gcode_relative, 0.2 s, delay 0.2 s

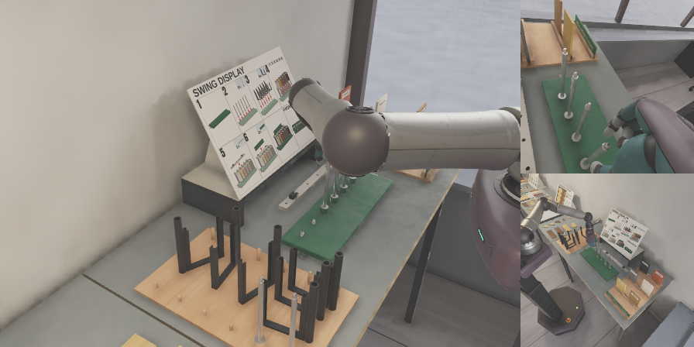R 430 -280 164, 19 -21 -96, -93 -36 -11, 21, tips 15 22 124, 15 72 125, 6 43 74, -10 40 66, -22 39 60. Base. Camera 393 773 773, 17 -83 -53, -98 -21 1

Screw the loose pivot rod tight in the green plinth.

G91 G1 X-0.6 Y0.9 Z-29.9 A-1.4 B-0.1 C3.9 S20.7
